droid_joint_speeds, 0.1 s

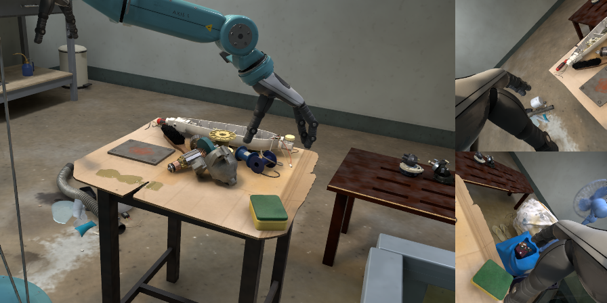R joints 5 17 53 62 3 -41 8, 274 -656 188, 0 1 -100, 48 -88 0, 96, tips 15 -12 123, 21 106 124, 4 106 125. L joints 14 -4 -62 95 -23 -86 61, 340 -65 306, 0 0 -100, -100 0 0, 96, tips 15 12 123, 21 -106 124, 4 -106 125. Torso joints 484. Camera -490 -828 479, 87 31 -39, 37 -93 8

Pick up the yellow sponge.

[-0.06, 0.02, -0.08, 0.08, 0.05, -0.04, 0.09, 0.00, 0.000, 0.000, 0.000, 0.000, 0.000, 0.000, 0.000, 0.000, 0.000, 0.39, 0.18, -0.41, 0.03, 0.35, -0.18, 0.42, 0.00, 0.000, 0.000, 0.000, 0.000, 0.000, 0.000, 0.000, 0.000, 0.000, -0.086]
